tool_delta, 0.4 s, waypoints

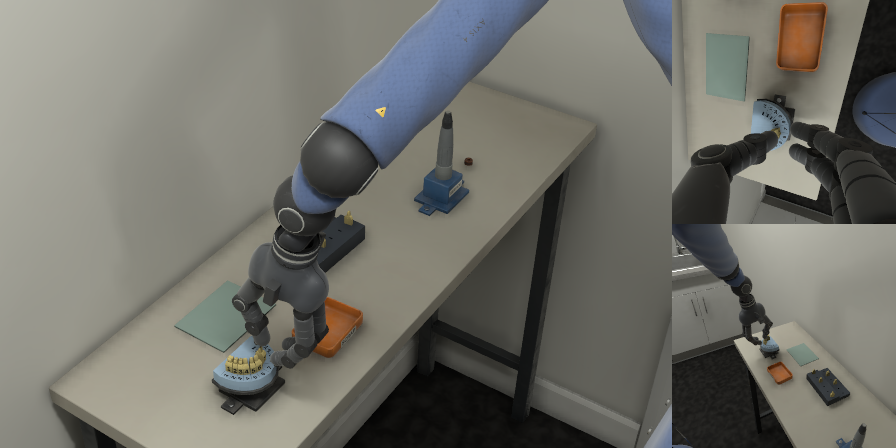R -87 1018 1039, -18 98 11, 85 21 -49, 14, tips 0 -19 176, 15 17 178, -15 18 178. Base. Camera 1126, 0 62 79, 100 0 0

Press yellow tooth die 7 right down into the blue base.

R500502505499500500500t500500500i500500500m500500500 B500500500
